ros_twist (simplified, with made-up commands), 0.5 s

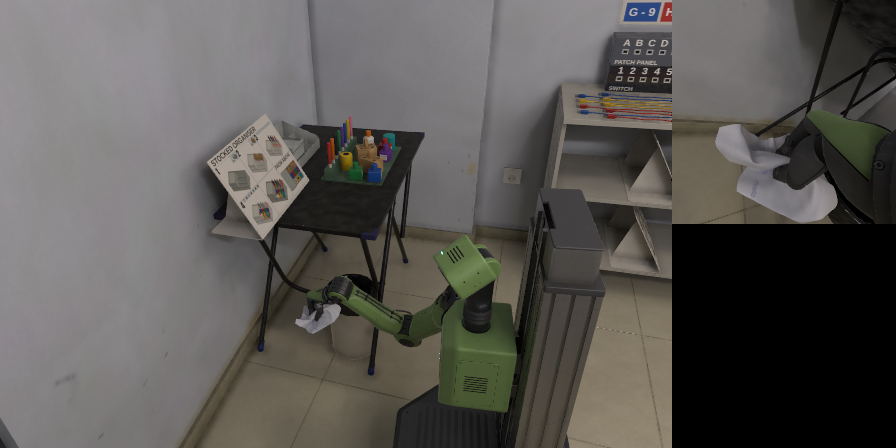R 566 -344 388, 16 0 -99, 72 -68 12, 0, tips 16 32 124, 25 45 124, 4 47 125, -13 48 122. Base. Camera 141 986 1628, 20 -82 -53, -98 -20 -6

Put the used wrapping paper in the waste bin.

twist: {linear: {x: -0.030, y: -0.191, z: 0.001}, angular: {x: -0.26, y: 0.05, z: -0.25}}
gripper: {position: 0.000}
thumb: {thumb_x: 0.000, thumb_y: 0.000, thumb_z: 0.000}
index: {index_x: 0.000, index_y: 0.000, index_z: 0.000}
middle: {middle_x: 0.000, middle_y: 0.000, middle_z: 0.000}
ring: {ring_x: 0.000, ring_y: 0.000, ring_z: 0.000}
cmd_vel: {linear: {x: 0.000, y: 0.000}, angular: {z: 0.000}}
